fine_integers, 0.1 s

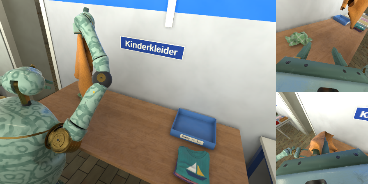R 542 8 1468, 63 65 -41, 72 -69 0, 3. L 453 306 1067, 60 -68 -42, -76 -65 -1, 70. Base. Camera -220 -704 1665, 79 34 -51, 43 -90 6
54215,757,146753,-21497,-9168,-13875,297,45264,30568,106712,21154,-9736,13601,6973,0,0,0

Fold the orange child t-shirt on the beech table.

54206,-1928,145162,-21196,-9543,-13681,234,45269,30536,106713,21158,-9739,13599,6973,0,12,1
